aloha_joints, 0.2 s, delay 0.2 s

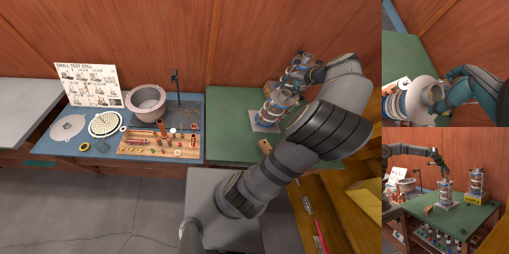R joints 38 17 -1 84 34 50 -70, 504 -258 265, 10 -16 -98, 97 22 6, 71, tips 12 -3 104, 17 81 106, 3 81 106. Torso joints 508. Base. Camera 9 162 667, 54 3 -84, 6 -100 0
[0.660, 0.289, -0.025, 1.470, 0.592, 0.874, -1.230, 0.88, 0.012, -0.003, 0.104, 0.017, 0.081, 0.106, 0.003, 0.081, 0.106, 0.508, 0.000, 0.000, 0.000]

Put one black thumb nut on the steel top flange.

[0.656, 0.285, -0.031, 1.434, 0.577, 0.909, -1.204, 0.88, 0.012, -0.003, 0.104, 0.017, 0.081, 0.106, 0.003, 0.081, 0.106, 0.508, 0.000, 0.000, 0.000]
